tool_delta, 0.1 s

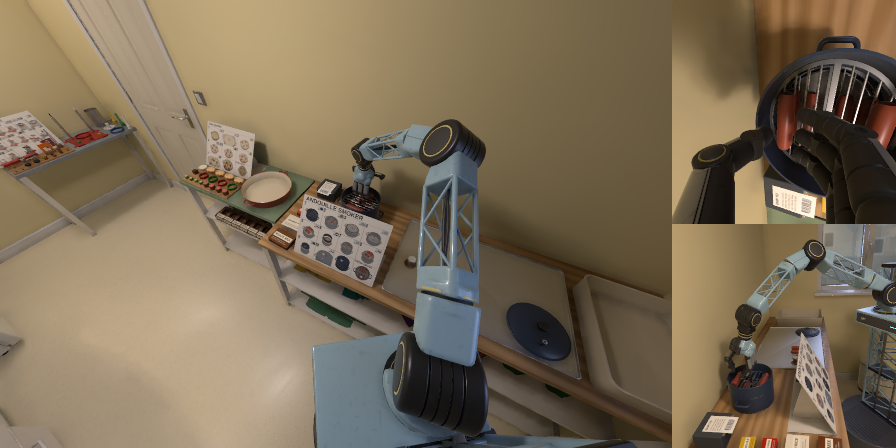R 159 771 952, 14 96 25, -48 29 -83, 28, tips 0 -27 176, 30 25 178, 0 25 178, -30 25 178. Base. Camera 933, 0 74 67, 100 0 0

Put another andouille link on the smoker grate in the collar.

R510499475499502504503t500498500i500500500m500501500r500501500 B500500500
